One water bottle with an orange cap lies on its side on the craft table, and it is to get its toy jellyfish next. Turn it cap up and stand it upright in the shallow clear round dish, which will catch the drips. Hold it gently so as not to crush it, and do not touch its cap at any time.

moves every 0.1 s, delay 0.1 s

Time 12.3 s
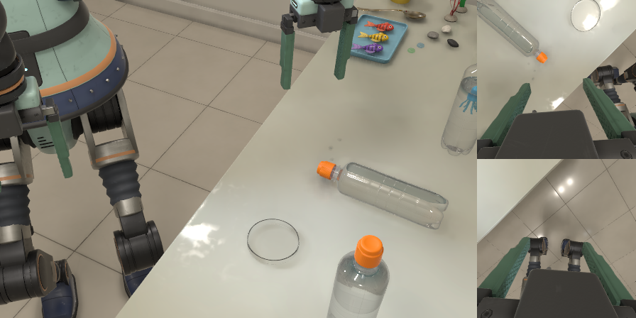C543 R437629376500600500405500469080e367585379 L535622425501600500405501469080e524569496

hold
L505505498497496498500
L512512495493491495500
L520523493490485492500
L525534492487480490500
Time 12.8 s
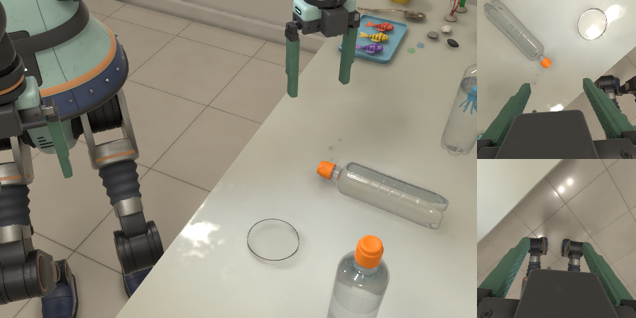C543 R437629376500600500405500469080e367585379 L539626424506600493408503460080e525572498

L524537492486481490500
L519535491488484491500e503527510
L516532492490486492500e497495508
L520534494490485491500
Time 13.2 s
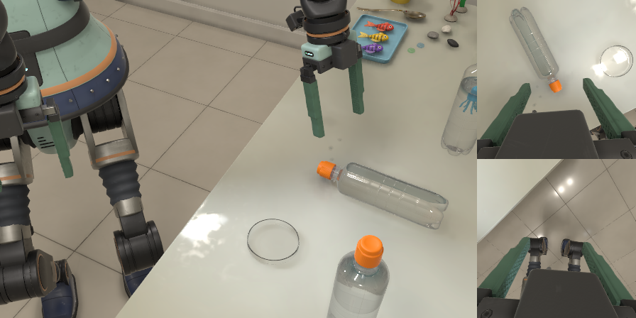C543 R437629376500600500405500469080e367585379 L549642421524595479423505436080e528588504

L525541493487482490500
L526541492487481490500
L523533492489484491500
L517521494492489494500
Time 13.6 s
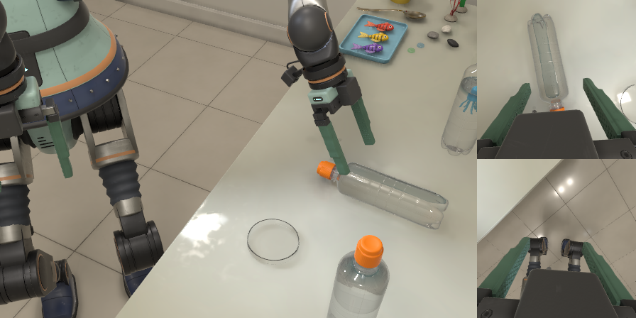C543 R437629376500600500405500469080e367585379 L559658418544586472443502418080e528590504

L508509497496494497500
hold
L500500500
hold
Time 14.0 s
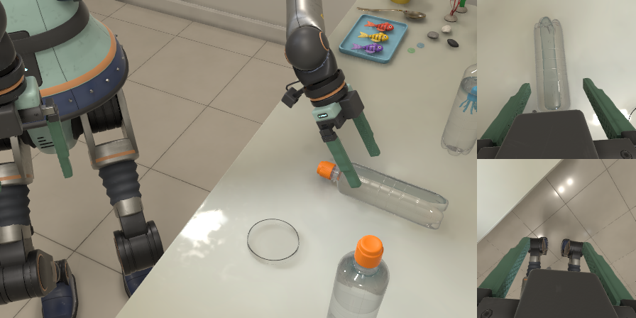C543 R437629376500600500405500469080e367585379 L562662416549582471449500414080e529596503

L506504499
L517513496
L523522492500499500496
L522527490
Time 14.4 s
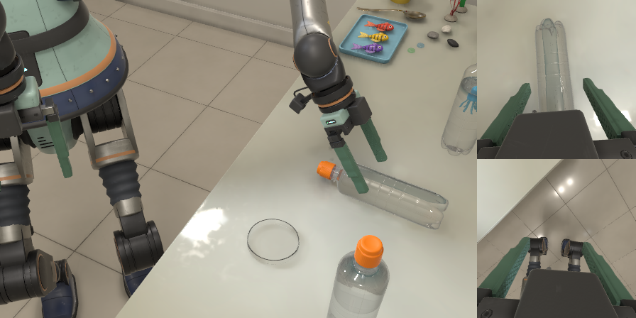C543 R437629376500600500405500469080e367585379 L567666415549582471450500414080e529599502

L516525491500500499496
L510518493
L506510496499500500497
L503504499
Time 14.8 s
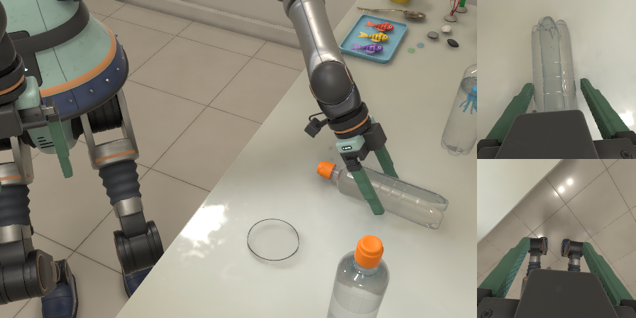C543 R437629376500600500405500469080e367585379 L574676412549582472450500413069e528613498

L501501500500500500500
hold
L500500500500500500496
hold
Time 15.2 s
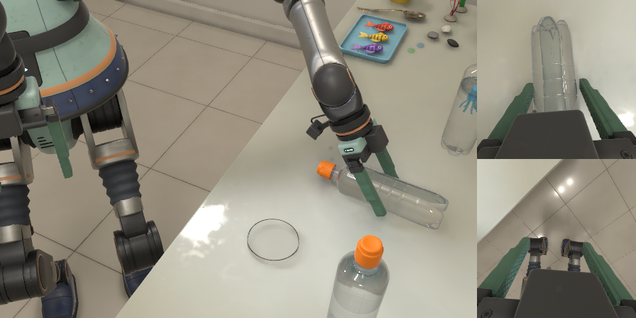C543 R437629376500600500405500469080e367585379 L574676412549582471450500413066e528614497

L499500500500500500496
hold
L500500500500500500496
hold
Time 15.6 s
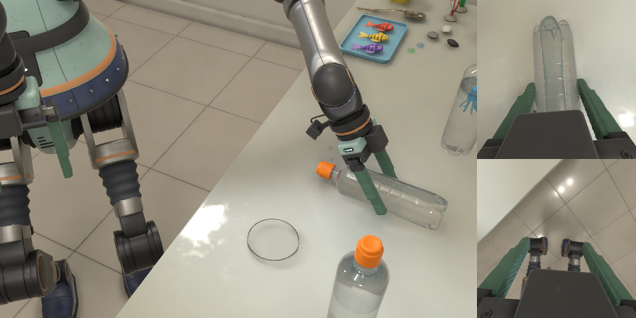C543 R437629376500600500405500469080e367585379 L574676412549582471450500413062e528614497

L500499500500500500496
L500498500
L499495500
L499489500
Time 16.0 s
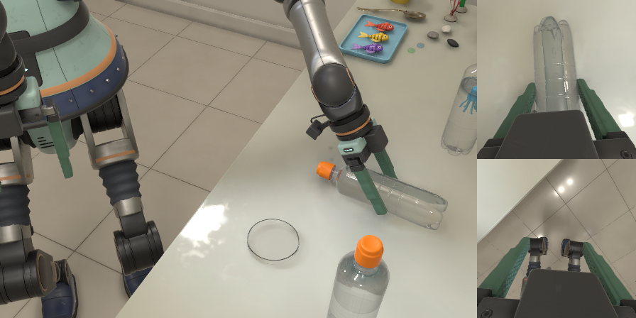C543 R437629376500600500405500469080e367585379 L574676412549582472450500413061e528614497

L499480501
L498473501
L497474502
L498484501
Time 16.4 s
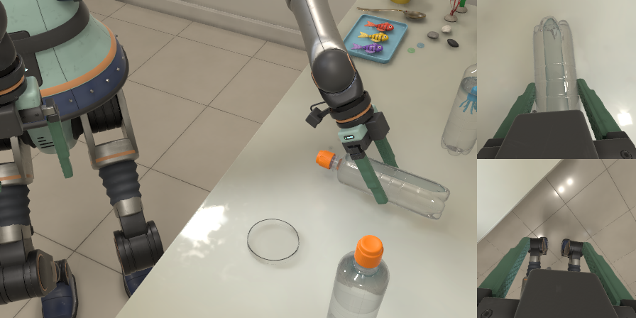C543 R437629376500600500405500469080e367585379 L573668413549582472450500413061e529610499

hold
hold
hold
L495493498500496506500
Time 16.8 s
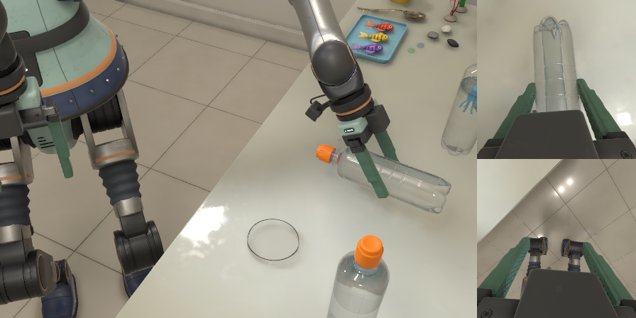C543 R437629376500600500405500469080e367585379 L573666413549582471450500413061e529608499

L489487496499492513500
L483482493499489518500
L478481491498488521500
L474482489498487523500
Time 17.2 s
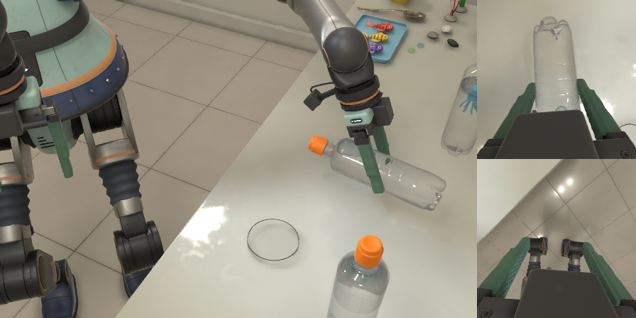C543 R437629376500600500405500469080e367585379 L567661411534591476463489408061e529613495

L471482488498487524500
L468483487499487524500
L468484488499487523500
L467486487498487523500
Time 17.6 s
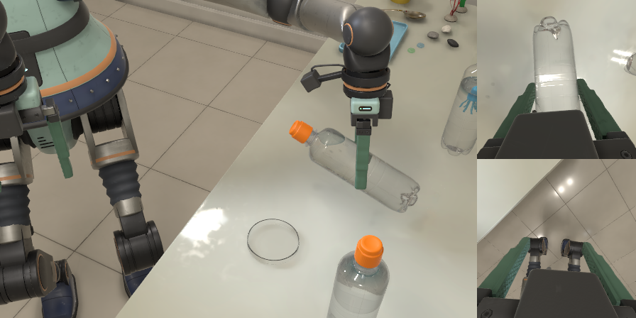C543 R437629376500600500405500469080e367585379 L554655405503597477489478403061e528618484

L468488486498487523500
L468490486499487523500
L467490486499487524500
L468492487499487523500
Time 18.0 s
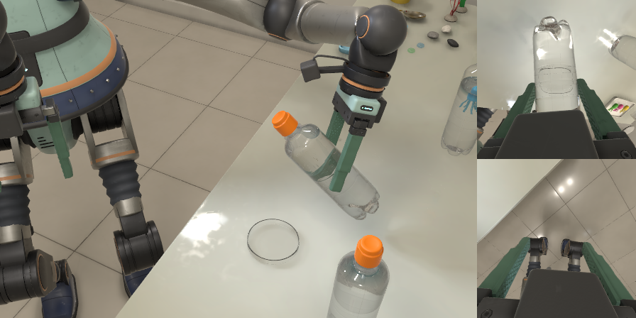C543 R437629376500600500405500469080e367585379 L540650399474592472517476404061e527622475

L470494487498487523500
L472496488498487524500
L474497489499487524500
L476499489499486524500
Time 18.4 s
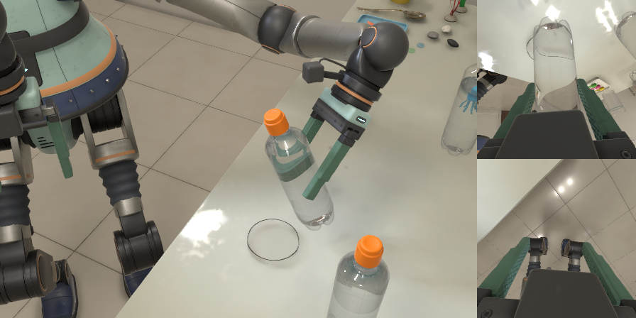C543 R437629376500600500405500469080e367585379 L527649393449577462543485411061e524627473

L479501490498487522500
L483504493498490517500
L487505495499494511500
L493503497500497506500
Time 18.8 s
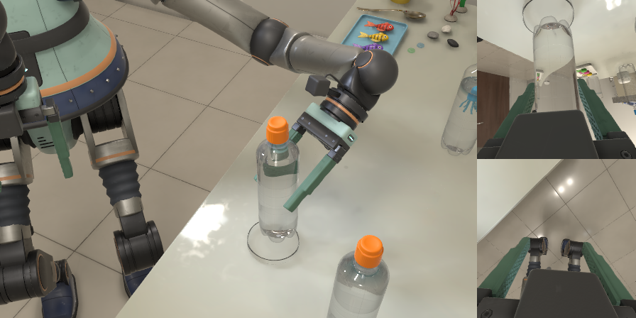C543 R437629376500600500405500469080e367585379 L519650389437561451560497420061e520636476

hold
L500499500
hold
hold
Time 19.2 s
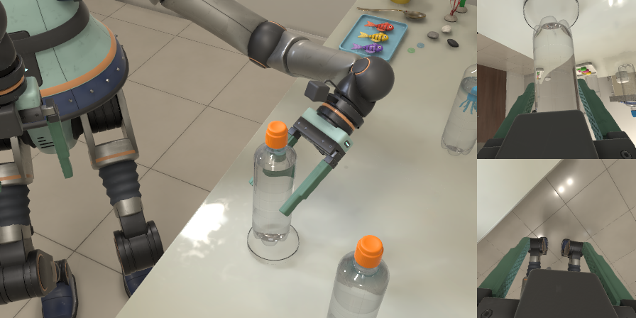C543 R437629376500600500405500469080e367585379 L518651388436557449562501422061e519638476

L501501501
L502503501
L503504501
L503503501
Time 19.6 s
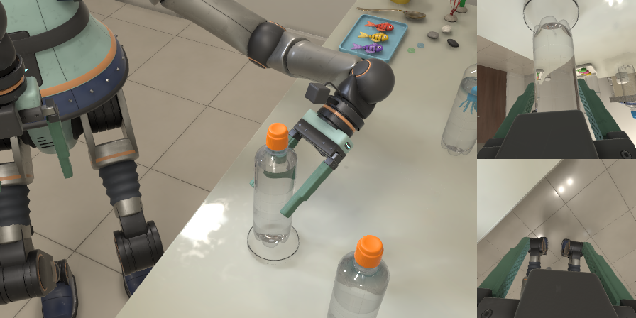C543 R437629376500600500405500469080e367585379 L518652389436557449562500422061e519638476

L502503501
L500504501
L500504501
L500504500
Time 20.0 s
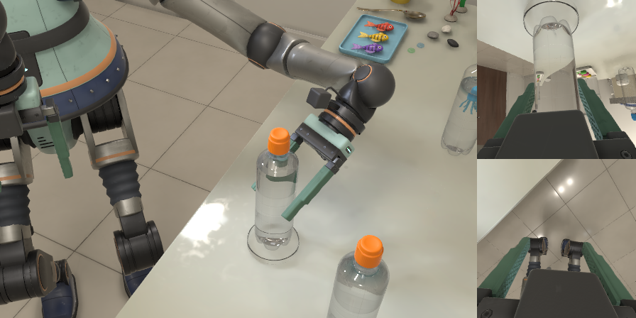C543 R437629376500600500405500469080e367585379 L519655389435557450562501421061e519638477

L500503500
L500504500
L500504501
L500504501
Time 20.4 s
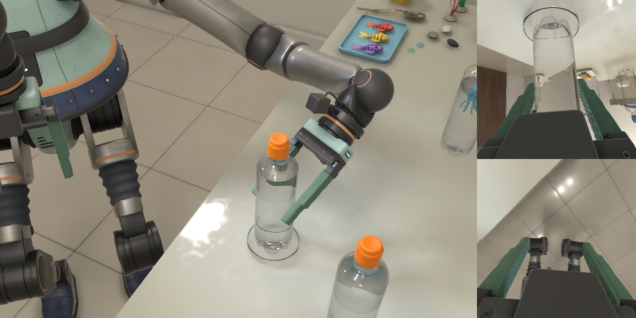C543 R437629376500600500405500469080e367585379 L519657389436557449562500421061e519639477

L500503500
L500499500
hold
hold
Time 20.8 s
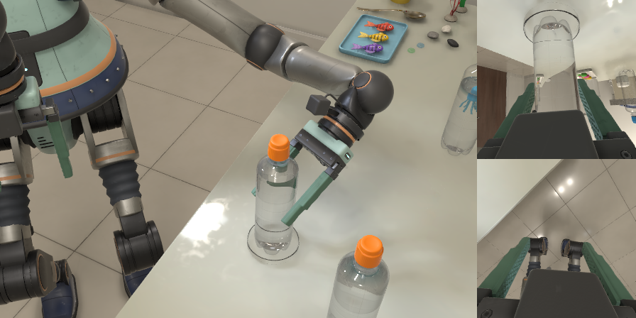C543 R437629376500600500405500469080e367585379 L519658389435557449562501421061e518639477

hold
hold
hold
L500500500500500500519
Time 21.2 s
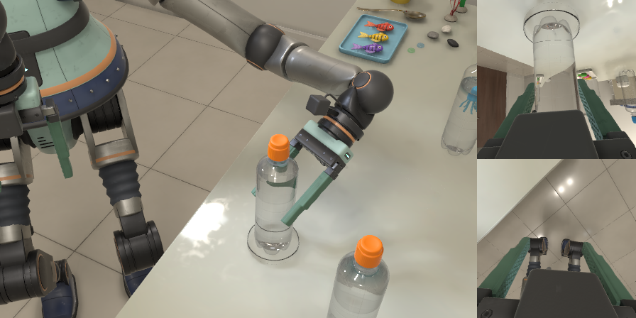C543 R437629376500600500405500469080e367585379 L519658389435557449562500421061e518639477

hold
hold
hold
hold
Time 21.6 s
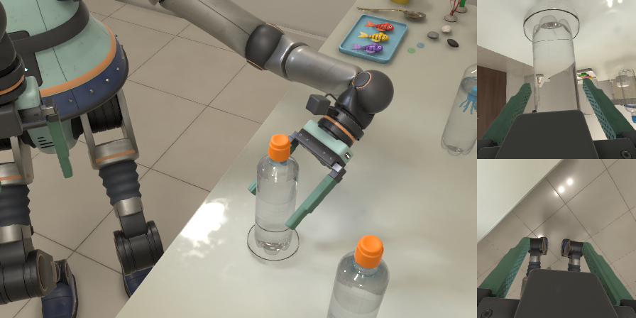C543 R437629376500600500405500469080e367585379 L519657389435557449562500421080e518639477

L506495505
L515487511
L524479518
L530474523
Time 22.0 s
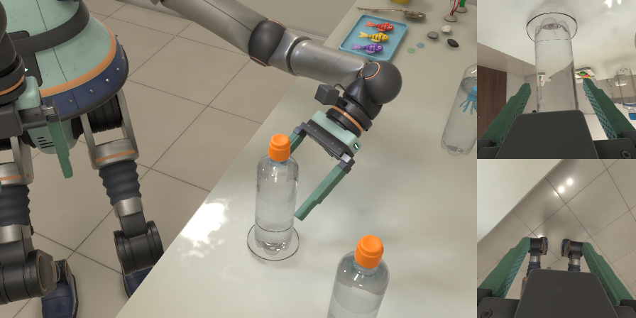C543 R437629376500600500405500469080e367585379 L523654392435557449562500422080e520637478

L533472525
L529475522
L518484514e508484503
L507494505e504491503
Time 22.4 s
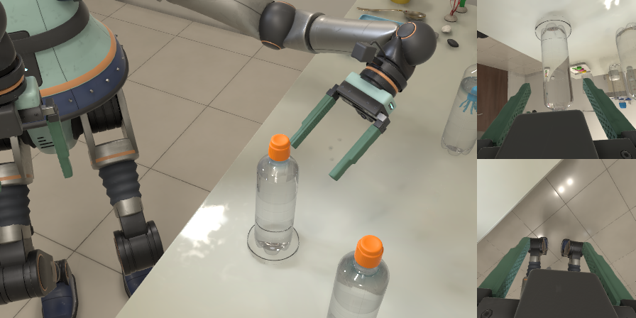C543 R437629376500600500405500469080e367585379 L536642402435557449562500422080e524629480

hold
hold
hold
hold
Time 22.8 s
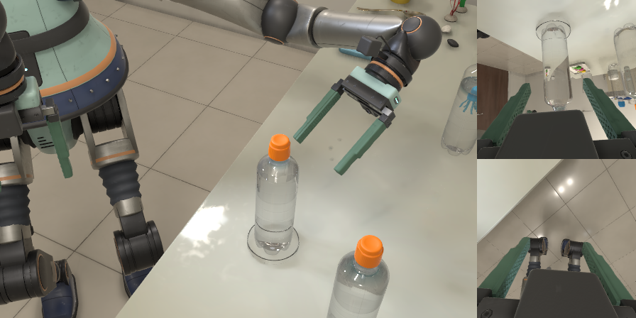C543 R437629376500600500405500469080e367585379 L537642403435557449562500422080e525627481

hold
hold
hold
hold
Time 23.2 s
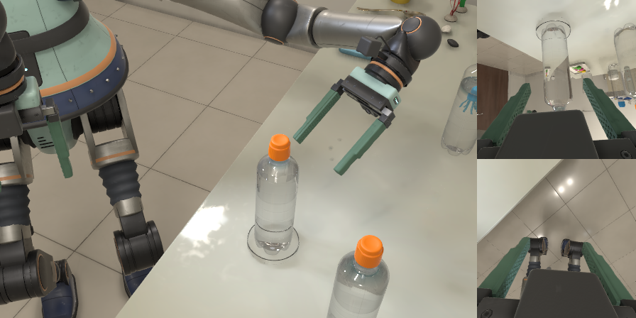C543 R437629376500600500405500469080e367585379 L536642403435557449562500422080e525627481

hold
hold
hold
hold
